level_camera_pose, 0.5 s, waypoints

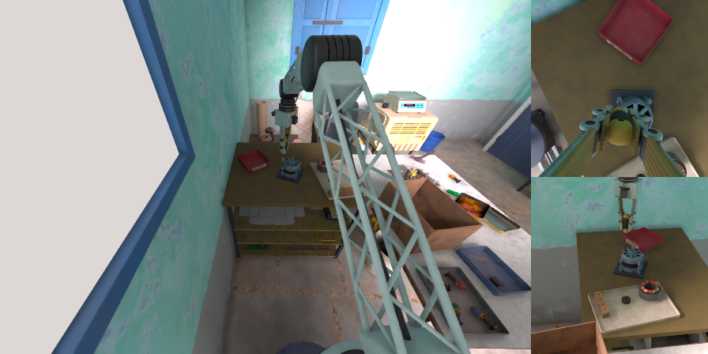R 113 609 968, 0 100 1, 53 0 85, 29. Base. Camera 837, 0 66 75, 100 0 0
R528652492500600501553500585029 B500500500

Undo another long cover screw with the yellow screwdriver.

R528655492500600500553500585000
